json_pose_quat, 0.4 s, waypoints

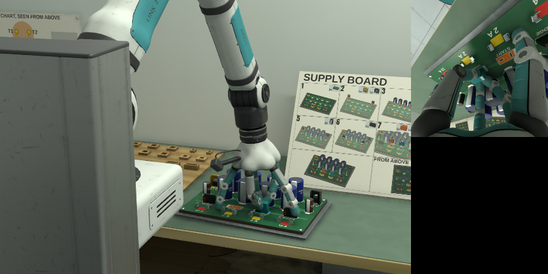R 518 -141 36, 5 -10 -99, 100 -8 6, 7, tips 0 -11 144, 90 -29 145, 5 11 144, -6 11 145, -89 -29 145. Base. Camera -782 -509 607, 89 34 -30, 35 -94 -1
{"arm": {"position": [0.518, -0.141, 0.036], "rotation": [0.055, 0.733, 0.678, -0.017], "gripper": 0.007, "thumb": [0.000, -0.011, 0.144], "index": [0.090, -0.029, 0.145], "middle": [0.005, 0.011, 0.144], "ring": [-0.006, 0.011, 0.145], "little": [-0.089, -0.029, 0.145]}, "base": [0.000, 0.000, 0.000]}

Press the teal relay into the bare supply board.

{"arm": {"position": [0.516, -0.141, 0.027], "rotation": [0.052, 0.733, 0.679, -0.018], "gripper": 0.029, "thumb": [0.000, 0.024, 0.111], "middle": [-0.013, -0.018, 0.117], "ring": [0.013, -0.018, 0.117]}}
